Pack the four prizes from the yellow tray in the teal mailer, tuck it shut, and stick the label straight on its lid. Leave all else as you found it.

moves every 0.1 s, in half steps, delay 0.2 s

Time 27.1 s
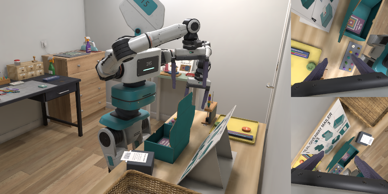C519 R550580516505600500400505495128e478537498 L576633591488599501401488504099e598554663

L589496500492556494500e500504509
L585500498490558493500e501508507
L578510503491558495500e502514505
L570518508494556499495e503516499
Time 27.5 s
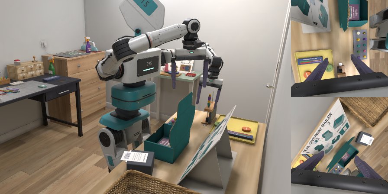C519 R550580516505600500400505495128e478537498 L595631594490600500411491546094e598557668

L559528516496556503500e504520497
L550534520494558506497e504524502
L543538525495558509500e503526504
L538542530495556509500e503524499
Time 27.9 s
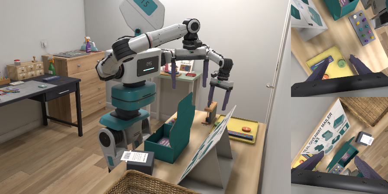C519 R550580516505600500400505495128e478537498 L610635595490599499439494579089e598561668

L532548533496556512500e503526495
L528552538494556515494e503530495
L522554539493554517500e503530490
L518554539493550517500
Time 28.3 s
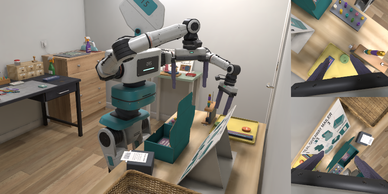C519 R550580516505600500400505495128e478537498 L619644602481598502478494597086e599566668

L512546533494542515500
L507534524496530512500
L504518514497516505500
hold
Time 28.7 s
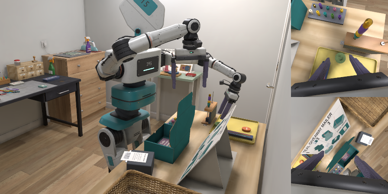C519 R550580516505600500400505495128e478537498 L623655610470595506515499599080e600573665

hold
hold
L496520495
L491542491
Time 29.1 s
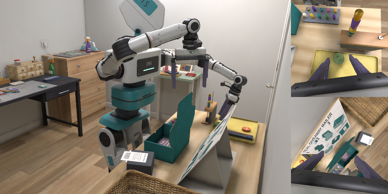C519 R550580516505600500400505495128e478537498 L623657612468594507522500597080e600575664

L493546492
L497540496
L498532499
L500524500
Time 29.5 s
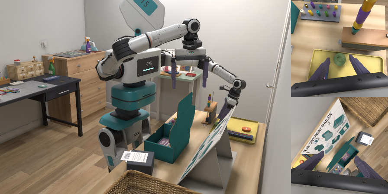C519 R550580516505600500400505495128e478537498 L622664611468594507522500598080e600578662

L501512498
hold
hold
L500500500500500500463
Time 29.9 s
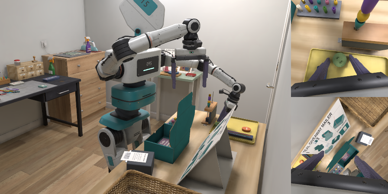C519 R550580516505600500400505495128e478537498 L622670610468594507522500598080e600581661

hold
hold
hold
hold
hold
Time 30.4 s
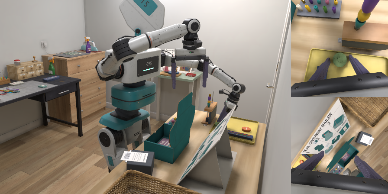C519 R550580516505600500400505495128e478537498 L622670610468594507522500598068e600581661

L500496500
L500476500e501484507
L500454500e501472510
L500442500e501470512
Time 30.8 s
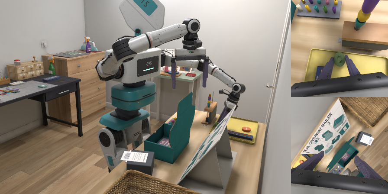C519 R550580516505600500400505495128e478537498 L622669610468594507522500598046e600581661

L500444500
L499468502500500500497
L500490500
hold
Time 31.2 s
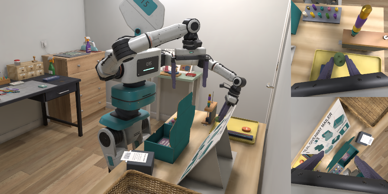C519 R550580516505600500400505494128e478537498 L622658610468595507522500598047e600575664

hold
L500500500
hold
hold
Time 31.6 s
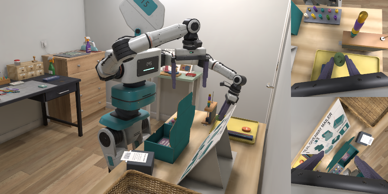C519 R550580516505600500400505495128e478537498 L622657610468595507522500598044e600574664

L494488490506490492500
L488476480513480484500
L479466471518470475500
L472462464519462469500
L464458460515458467500
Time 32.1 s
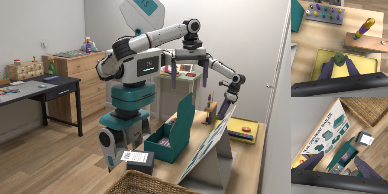C519 R550580516505600500400505495128e478537498 L621654608473596509515495599044e600572664

L460456460514454466500e499460472
L453458461511452467500e497458467
L444460461505452469500e496462466
L428462461500452470500e495466468
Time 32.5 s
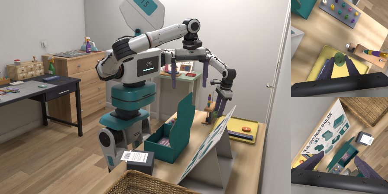C519 R550580516505600500400505495128e478537498 L613646600493598516481483597044e600564661

L412466464495452472500e493466467
L396472469489454478500
L384482474483458486500
L377490475478462495500
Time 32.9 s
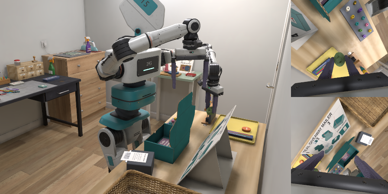C519 R550580516505600500400505495128e478537498 L598637592511598517445491583044e598556653

L376496472475464500500e495486472
L379500460473462504500e491486454
L384502445472456505500
L393502429472452505500
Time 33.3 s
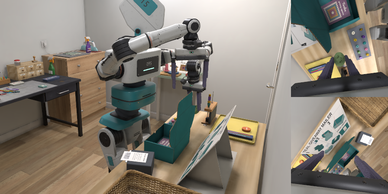C519 R550580516505600500400505495128e478537498 L572634586515599505423508564044e597552647

L404504417474448506500
L420504405475448509500e462504407
L432506398476448510500e458504414
L442506392478446511500
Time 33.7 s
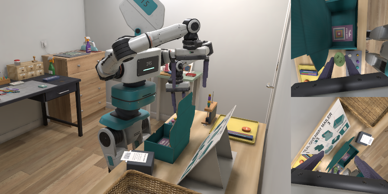C519 R550580516505600500400505495128e478537498 L549635571514599490406516531044e592551629

L451508389478446511500
L454516387477446513500
L458524389477448513500
L472532405481458510500e456532447
